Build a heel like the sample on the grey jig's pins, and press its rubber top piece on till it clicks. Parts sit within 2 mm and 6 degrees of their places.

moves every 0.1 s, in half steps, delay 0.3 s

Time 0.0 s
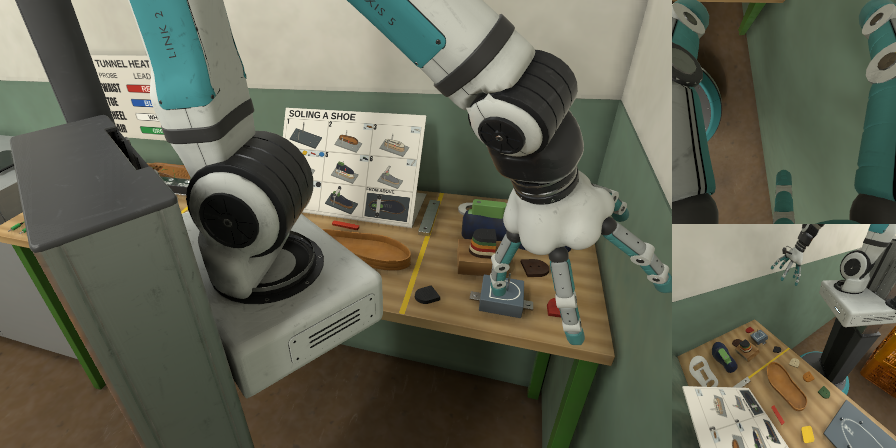C533 R566592353543588519527508404158t500410647i585472647m553573647r447573647l415472647e461476363

hold
R500504500
R500516500e500516500
R501532499e500534500
R501544499e503544500
R501550499e507542498
R500550500e506542500
R500546500e503542500
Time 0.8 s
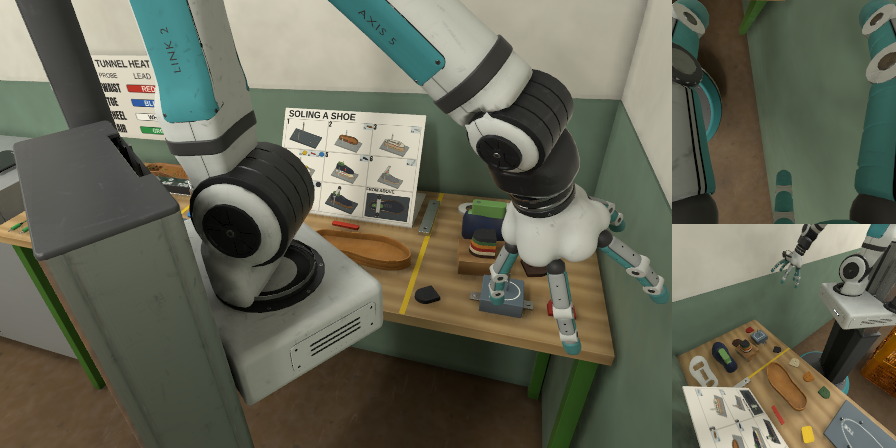C533 R566597353543588519527508404158t500410647i585472647m553573647r447573647l415472647e461480363

R500540500e499542501
R501540499e500542500
R501538499e499542501
R500538497e496542502
R499528499e489544504
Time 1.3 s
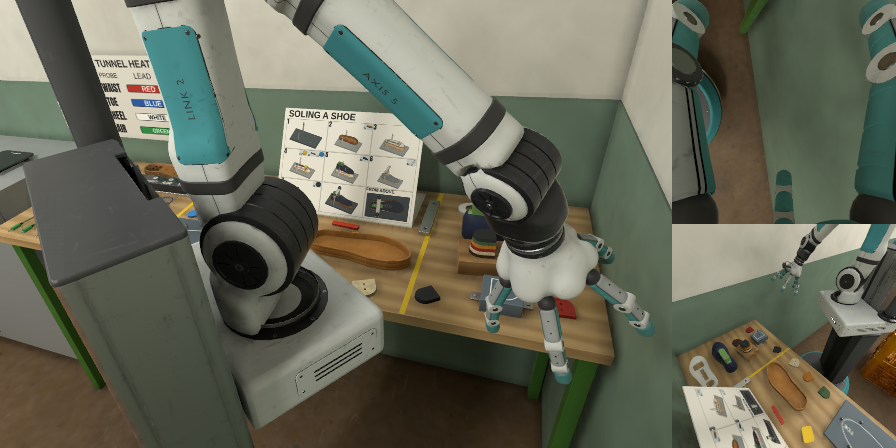C533 R566610353543588519527508404158t500410647i585472647m553573647r447573647l415472647e462491362

R500514500e490528502
hold
hold
hold
hold
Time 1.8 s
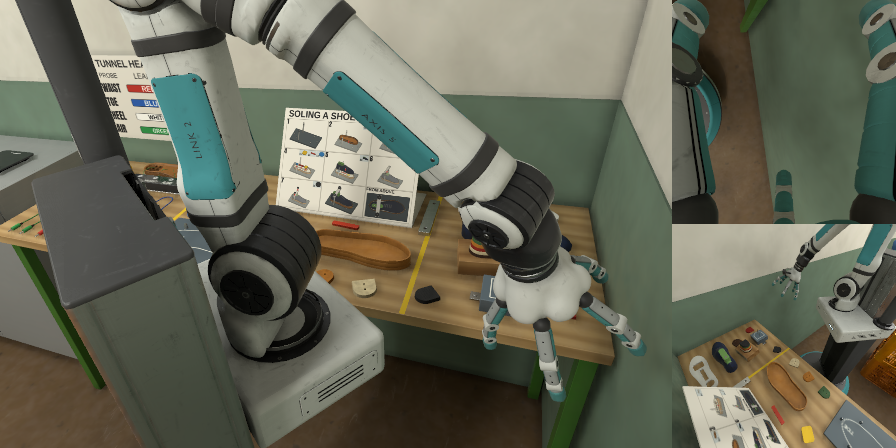C533 R566617353544588519527508404158t500410647i585472647m553573647r447573647l415472647e460502363

R510502522500498500500t500501500i499500500m499499500r501499500l501500500
R519502548497494500500t500504500i496501500m497496500r503496500l504501500
R528502570494482500500t500508500i493502500m495494500r505494500l507502500
R534502583492470501500t500510500i491503500m494492500r506492500l509503500
R537502588487456499500t500510500i490504500m494492500r506492500l510504500
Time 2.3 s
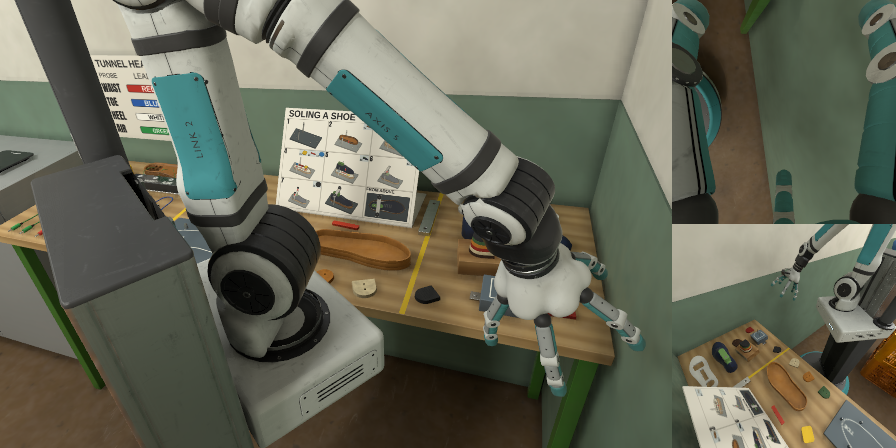C533 R568617357543588519528507404158t500411647i585472647m552572647r448572647l415472647e461501362

R537504588484444500500t500508500i490504500m494492500r506492500l510504500
R537506588484436500500t500506500i490503500m494492500r506492500l510503500
R537506588483434498500t500505500i490503500m494491500r506491500l510503500
R535508590483432498500t500506500i490503500m494491500r506491500l510503500
R535510590483432498500t500507500i490503500m494491500r506491500l510503500
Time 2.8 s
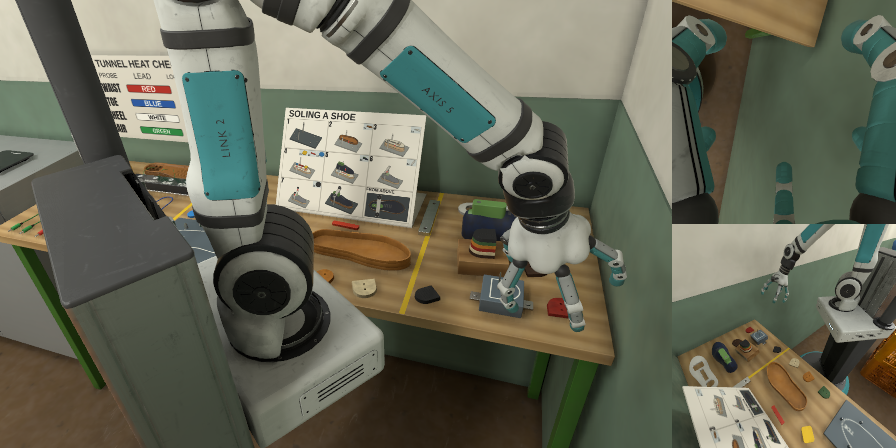C533 R576618377536590523556498417135t500424647i572477647m544561647r456561647l428477647e472500359

R537512588484432497500t500508500i489503500m493491500r507491500l511503500
R537514588484430497500t500508500i489504500m493491500r507491500l511503500
R535516587484428497500t500508500i489504500m493491500r507491500l511504500
R534520586484426497500t500508500i489504500m494491500r507491500l511504500
R534522586484424497500t500508500i495502500m497496500r503496500l505502500
